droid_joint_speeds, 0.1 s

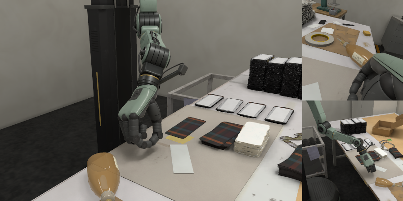R joints 51 14 72 -21 -48 66, 455 -507 27, 36 -7 -93, -18 -98 0, 0, tips 22 45 129, 26 63 131, 8 53 89, -14 48 80. Torso joints 728. Camera 825 -1025 380, -54 77 -33, 82 58 0

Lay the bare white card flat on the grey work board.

[-0.18, 0.04, 0.00, -0.34, -0.24, 0.58, 0.94, 0.000, -0.035, 0.000, -0.005, 0.036, 0.000, 0.000, 0.000, 0.000, 0.000, 0.000, 0.000, 0.000]
